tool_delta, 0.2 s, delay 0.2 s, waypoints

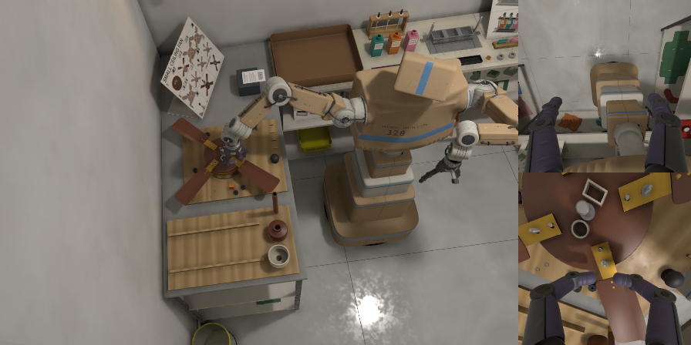R -209 1651 904, 0 100 0, 85 0 53, 22, tips 0 -20 130, 0 19 131. L 643 1602 769, 0 100 0, -99 0 -12, 126, tips 0 75 146, 0 -74 147. Base. Camera 1754, -6 89 45, 100 7 0

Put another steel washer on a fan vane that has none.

R480500498500500555499i500500500 L500500499500500500500 B499500500
